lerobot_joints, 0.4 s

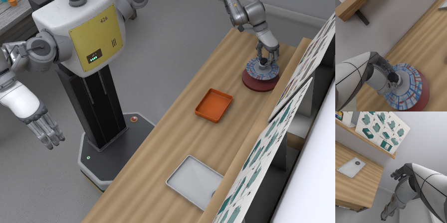R joints 59 116 -29 110 -71 77 -157, 443 -409 496, 0 0 -100, 100 0 0, 104, tips 9 -10 133, 25 112 135, 7 113 135, -11 113 131. L joints 33 95 -57 109 67 -31 33, 575 544 123, -1 1 -100, -99 12 1, 26, tips 15 -30 134, 25 -73 135, 6 -72 135, -11 -67 131. Torso joints 729. Base. Camera 1070 -522 1187, -46 41 -78, 73 68 -7
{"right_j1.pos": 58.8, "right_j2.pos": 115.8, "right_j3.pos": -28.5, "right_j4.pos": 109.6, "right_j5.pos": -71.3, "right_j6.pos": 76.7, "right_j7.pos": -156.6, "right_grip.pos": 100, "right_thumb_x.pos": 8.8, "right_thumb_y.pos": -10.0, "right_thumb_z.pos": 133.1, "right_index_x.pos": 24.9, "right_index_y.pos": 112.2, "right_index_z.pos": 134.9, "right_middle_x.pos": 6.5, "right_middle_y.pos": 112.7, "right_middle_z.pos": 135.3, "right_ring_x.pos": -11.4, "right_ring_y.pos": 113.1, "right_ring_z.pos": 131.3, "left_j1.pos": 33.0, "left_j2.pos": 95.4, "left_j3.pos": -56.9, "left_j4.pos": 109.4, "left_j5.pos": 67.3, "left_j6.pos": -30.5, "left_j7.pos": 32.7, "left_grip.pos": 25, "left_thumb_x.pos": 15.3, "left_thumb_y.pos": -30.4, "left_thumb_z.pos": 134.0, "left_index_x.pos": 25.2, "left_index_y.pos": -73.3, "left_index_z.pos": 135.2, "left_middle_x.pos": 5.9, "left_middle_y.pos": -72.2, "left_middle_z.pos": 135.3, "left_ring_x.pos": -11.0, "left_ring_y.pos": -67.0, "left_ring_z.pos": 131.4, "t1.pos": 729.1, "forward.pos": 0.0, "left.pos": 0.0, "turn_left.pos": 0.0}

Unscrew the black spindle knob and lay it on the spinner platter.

{"right_j1.pos": 58.8, "right_j2.pos": 115.7, "right_j3.pos": -28.5, "right_j4.pos": 109.6, "right_j5.pos": -71.4, "right_j6.pos": 76.7, "right_j7.pos": -156.6, "right_grip.pos": 100, "right_thumb_x.pos": 8.8, "right_thumb_y.pos": -9.9, "right_thumb_z.pos": 133.1, "right_index_x.pos": 24.9, "right_index_y.pos": 112.2, "right_index_z.pos": 134.9, "right_middle_x.pos": 6.5, "right_middle_y.pos": 112.7, "right_middle_z.pos": 135.4, "right_ring_x.pos": -11.4, "right_ring_y.pos": 113.0, "right_ring_z.pos": 131.4, "left_j1.pos": 29.3, "left_j2.pos": 89.0, "left_j3.pos": -51.1, "left_j4.pos": 114.8, "left_j5.pos": 41.0, "left_j6.pos": -60.4, "left_j7.pos": 86.5, "left_grip.pos": 10, "left_thumb_x.pos": 16.7, "left_thumb_y.pos": -52.2, "left_thumb_z.pos": 127.0, "left_index_x.pos": 23.5, "left_index_y.pos": -58.7, "left_index_z.pos": 131.3, "left_middle_x.pos": 6.0, "left_middle_y.pos": -63.6, "left_middle_z.pos": 132.3, "left_ring_x.pos": -11.1, "left_ring_y.pos": -67.7, "left_ring_z.pos": 131.5, "t1.pos": 729.1, "forward.pos": 0.1, "left.pos": 0.0, "turn_left.pos": 0.0}
